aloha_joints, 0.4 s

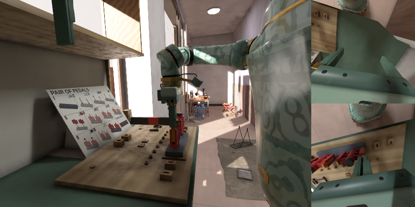R joints 111 41 -102 130 123 -97 118, 377 -143 937, -1 1 -100, 3 100 1, 4. L joints 136 51 -99 101 163 -131 99, 460 268 1141, 0 0 -100, 0 100 0, 110. Torso joints 269. Base. Camera 299 397 1078, 24 -96 -13, -97 -24 -5
[2.367, 0.896, -1.731, 1.767, 2.838, -2.278, 1.721, 1.00, 1.943, 0.723, -1.786, 2.262, 2.145, -1.687, 2.058, 0.04, 0.269, 0.000, 0.000, 0.000]

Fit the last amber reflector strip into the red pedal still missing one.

[2.367, 0.896, -1.731, 1.766, 2.837, -2.278, 1.720, 1.00, 1.921, 0.724, -1.793, 2.260, 2.112, -1.677, 2.055, 0.18, 0.269, 0.000, 0.000, 0.000]
